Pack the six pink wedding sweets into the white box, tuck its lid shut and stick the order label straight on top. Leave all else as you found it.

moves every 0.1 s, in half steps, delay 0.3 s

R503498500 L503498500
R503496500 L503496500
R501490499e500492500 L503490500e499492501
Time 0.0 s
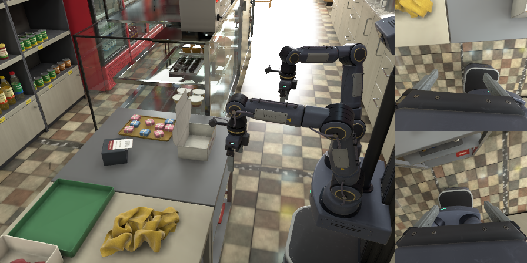C533 R591679582500600500537500593110e666628602 L528689492500600500537500593110e602632467

R501482499e500482500 L500482500e499482501
R501474501e500472500 L500472500e499472501
R501466501e500466500 L503466500e499466499
R503456500e500460500 L503456500e500460500
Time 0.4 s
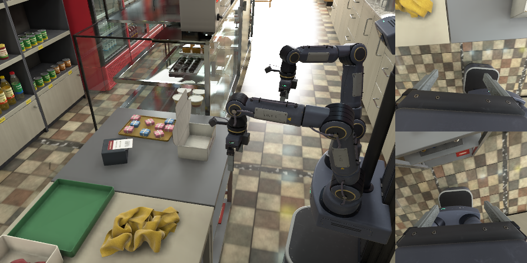C533 R591677581500600500537500593110e666628602 L528687492500600500537500593110e602632467

R503450500e500456500 L503448500e500456500
R503446500e497456500 L501446501e499456501
R503448500e497456500 L500448500e499456501
R501450499e497456500 L501450499e499456501
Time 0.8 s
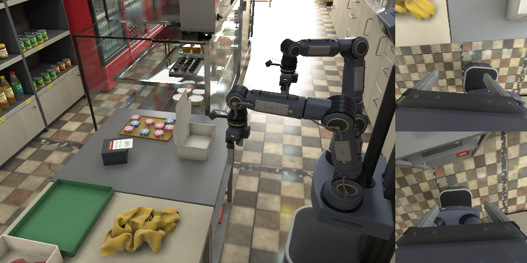C533 R591670582500600500537500593110e666621602 L528680492500600500537500593110e602625467

R500454500e499456499 L503454500e500456500
R501454501e500456500 L503454500e500456500
R503460500e500458500 L503458500e500458500
R503460500e500458500 L503460500e500458500
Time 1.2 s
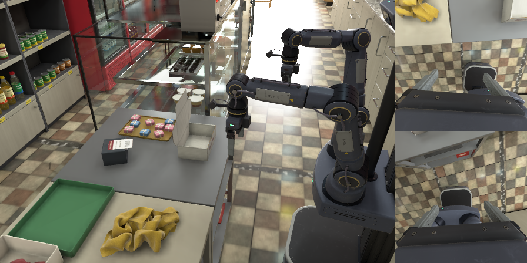C533 R591659582500600500537500593110e665612602 L528669492500600500537500593110e602616467

R501458499e500458500 L503458500e500458500
R503456500e500456500 L503456500e499456501
R503456500e500456500 L501454501e499458501
R503456500e500456500 L501456501e497458500
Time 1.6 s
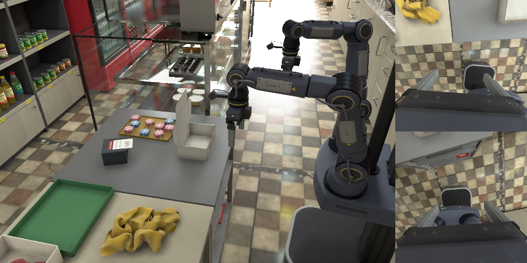C533 R591650582500600500537500593110e665603602 L528661492500600500537500593110e602607467

R501456501e499456501 L501456499e499456499
R501456501e499456501 L501454499e500456500
R503456500e500456500 L503456500e500456500
R504454498e500456500 L503454500e499456501
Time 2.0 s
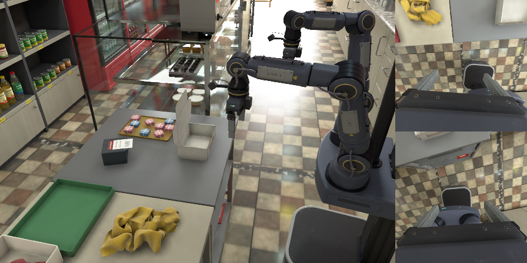C533 R591643582500600500537500593110e666594602 L528653492500600500537500593110e602598467

R503452500e500456500 L503452500e499456501
R503458500e499458499 L503456500e499458501
R501458499e499458499 L501458501e499458501
R501456499e499456501 L503456500e500458500
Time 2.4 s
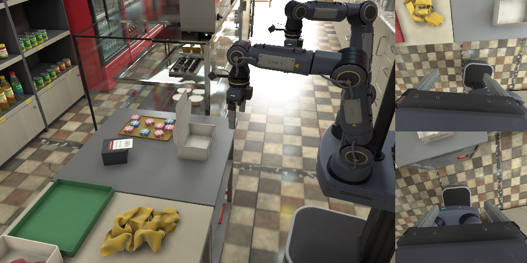C533 R591632582500600500537500593110e666585602 L528642492500600500537500593110e602588467

R501456501e499456501 L503456500e500456500
R501456501e500456500 L503456500e500456500
R503456500e500456500 L501456501e499456501
R503454500e500456500 L501454501e497456500
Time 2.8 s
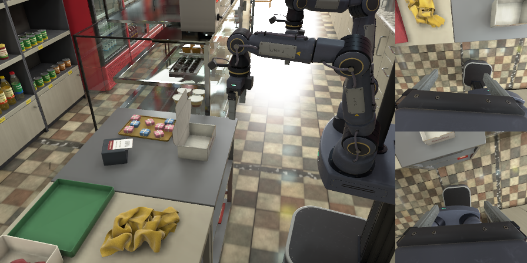C533 R591623581500600500537500593110e665576602 L528633492500600500537500593110e602580467

R503454500e500456500 L503452500e500456500
R503456500e500456500 L503454500e500458500
R503458500e500456500 L503458500e500456500
R503466500e500456500 L501466499e500456500
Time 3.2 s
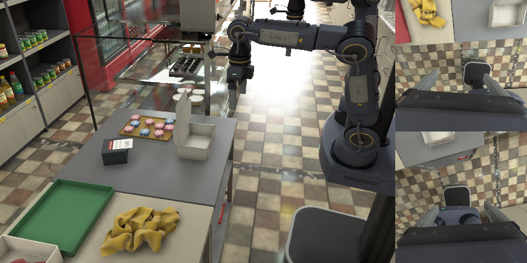C533 R591614582500600500537500593110e665567602 L528624492500600500537500593110e602570467

R503474500e500464500 L501474499e500464500
R503484500e500478500 L503482500e500478500
R503490500
hold
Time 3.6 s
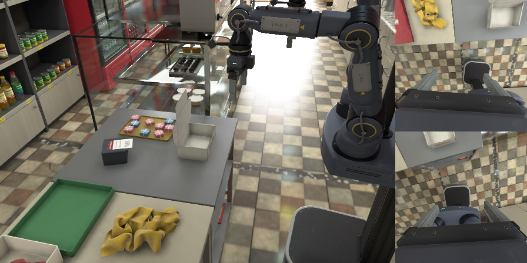C533 R591607582500600500537500593110e666558602 L528617492500600500537500593110e602561467

hold
R503498500
hold
hold
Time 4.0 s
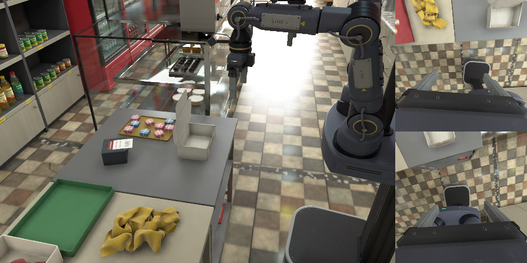C533 R591605582500600500537500593110e666555602 L528615492500600500537500593110e602558467

B501499504
B504497511
B507495521
B510493530
B513491538
B515489545
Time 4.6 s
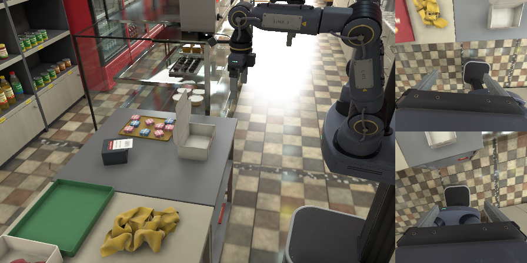C533 R589605581500600500535500594110e664555603 L528615490500600500535500594110e603558466

B518488553
B520486561
B523485567
B525484573
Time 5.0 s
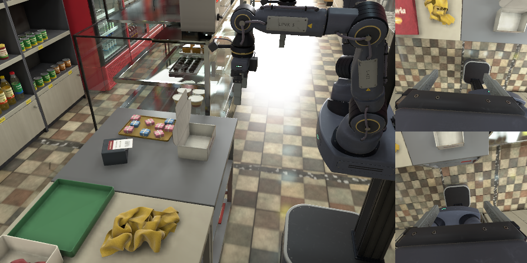C533 R579605577500600500524500597110e653555608 L529615480500600500524500597110e605558465

B527483579
B527482581
B528481583
B529481585
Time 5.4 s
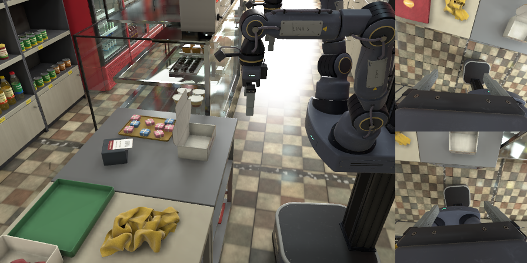C533 R563605568500600500504500600110e631555612 L534615463500600500504500600110e611558464

B530481586
B530481587
B530481587
B528482584
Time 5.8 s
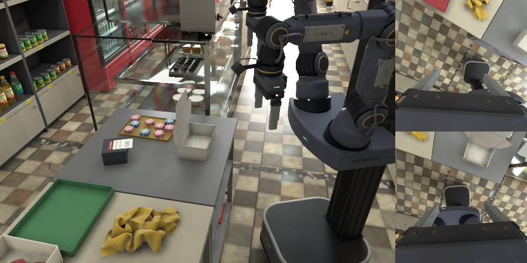C533 R547605554500600500480500598110e602555613 L544615445500600500480500598110e619558464

B527483578
B526483577
B524484571
B521485564
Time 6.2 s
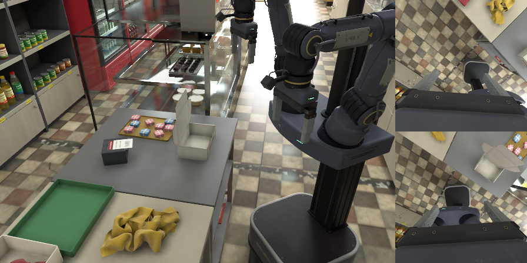C533 R535605536500600500457500590110e574555606 L558615429500600500457500590110e626558465

B520487558
B517488551
B515490544
B511492534
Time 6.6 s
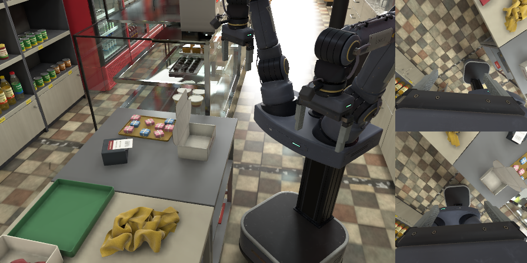C533 R528605519500600500440500580110e552555595 L572615419500600500440500580110e632558468

B508494525
B505496516
B503498508
hold
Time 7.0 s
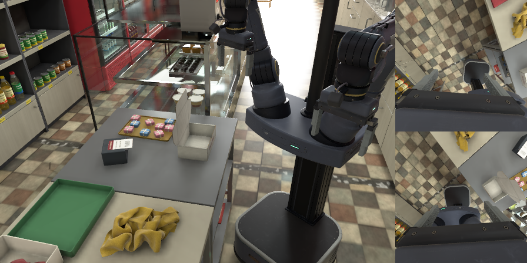C533 R526605509500600500432500573110e539555586 L580615414500600500432500573110e635558470

hold
hold
R483514525500504503460
R462528547499508504460
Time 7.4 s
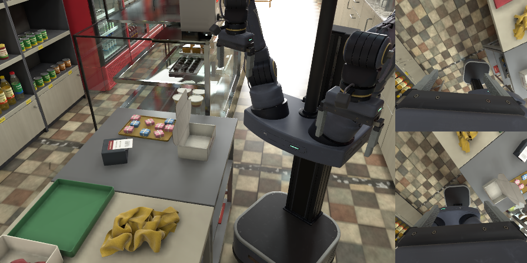C533 R526605506500600500429500571110e537555583 L583615413500600500429500571110e636558471

R446540567497512506460
R439544575498514509500
R435548579498514509500
R434550580498514509460
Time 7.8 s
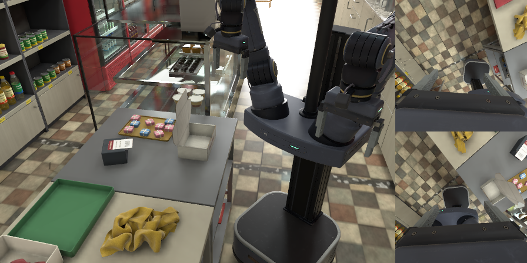C533 R521609512498600499432499573110e537555587 L583615413500600500429500571110e636558471

R435548579499514510473
R437548578499516510500
R437550578498516509500
R439552577499514507500
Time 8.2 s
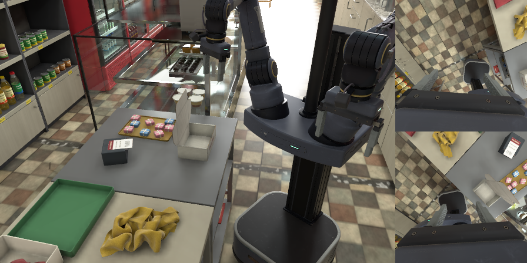C533 R507619528493600498440497580070e542556599 L583615413500600500429500571110e636558471

R441554576499514507500
R439556577499514510500
R442556574499514510500
R442558574499514510500
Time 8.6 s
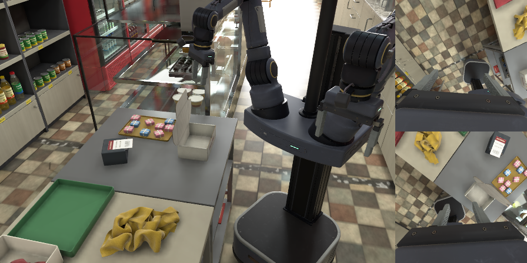C533 R493630543487599498449495586055e547557605 L583615413500600500429500571110e636558471

R441560576498516509500
R441560576498516509500
R442558574498514509500
R443558573499514510500
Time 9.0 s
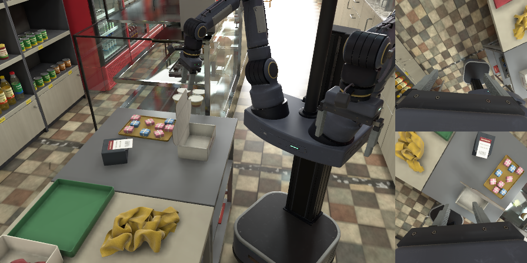C533 R482641556481598498457493590055e549557606 L583615413500600500429500571110e636558471

R441558576499516510500
R442558574499516510500
R441558573498514509500
R439560575498514509500
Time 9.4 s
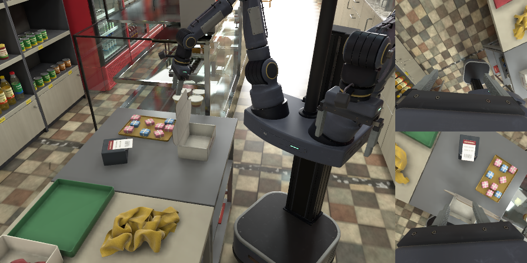C533 R468655573475597499469493595055e544556600 L583615413500600500429500571110e636558471

R439558575499514510500
R441558576499514510500
R439558575498516509500
R441560573496516510500
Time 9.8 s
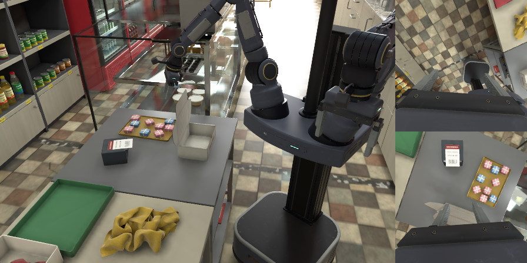C533 R457666587470596500478493597055e532558592 L583615413500600500429500571110e636558471

R441560573498514511500
R441558573499514510500
R441560573498514509500
R441560570498514509500
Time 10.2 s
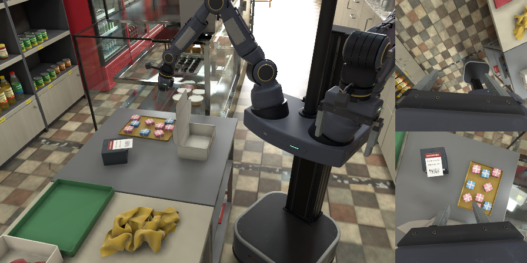C533 R443680604464593503491493599055e516565591 L583615413500600500429500571110e636558471

R441560573496516510500
R441556570496514510500
R441558573498514509500
R441558570498514509500
